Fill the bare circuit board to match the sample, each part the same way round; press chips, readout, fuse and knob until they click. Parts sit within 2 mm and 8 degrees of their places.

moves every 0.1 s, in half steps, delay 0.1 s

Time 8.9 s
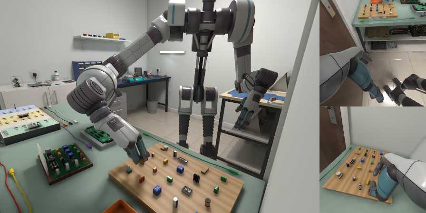C518 R481581362528594521566497425009t524538633i526579635m509554593e436519479 L612583459478588543533465588119t521514652i530370654m506370654e667553563

R500500500
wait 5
R509510510
R518518520
R519524522
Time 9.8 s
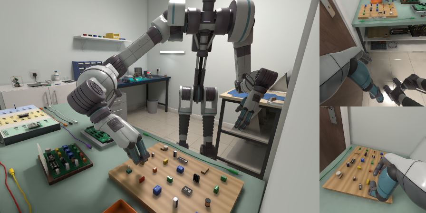C518 R482582363527594521566497425009t524538633i526579635m509554593e436520480 L612583459478588543533465588119t521514652i530370654m506370654e667553563

R512520513497500501500
R504520506
R502518501
R501514498
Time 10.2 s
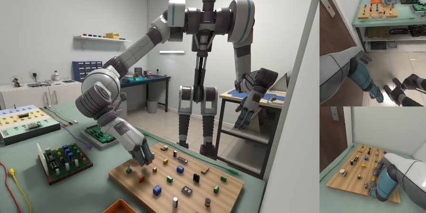C518 R484586366527594520566497425009t524538633i526579635m509554593e437522482 L612583459478588543533465588119t521514652i530370654m506370654e667553563

R500512500t500504500i500498500
R500508500t500507500i501495500
R500504500
Rt500499500i500499500
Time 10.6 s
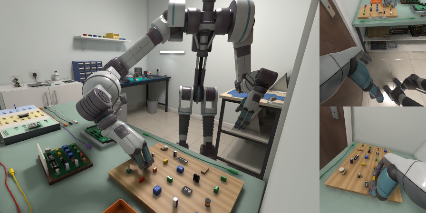C518 R484588366527594520566497425004t524542634i526577636m508554593e437522482 L612583459478588543533465588119t521514652i530370654m506370654e667553563

R500502500t500502498i500497498m500500498
Rt501506496i501493496m500499496
Rt501510495i502490495
Rm500500496
